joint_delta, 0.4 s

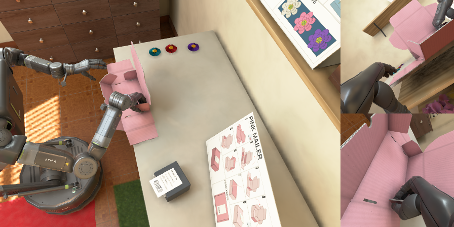R joints 63 23 -42 89 51 -78 -36, 609 -86 817, 33 -21 -92, 33 94 -10, 0, tips 15 36 123, 18 48 123, 4 49 123, -12 50 121, -27 50 109. L joints -3 52 -21 133 -33 -39 73, 463 242 795, 72 -9 -69, -69 9 -72, 96, tips 15 12 123, 21 -106 124, 4 -106 125, -13 -106 122, -28 -104 102. Torso joints 186. Base. Camera 514 -781 1878, 19 49 -85, 94 -35 1

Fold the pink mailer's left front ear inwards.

R518479497428539463485500t503522491i502494497m501497499r500497499l500501500 L504502498501506496497499t500500500i500500500m500500500r500500500l500500500 T499 B500500500
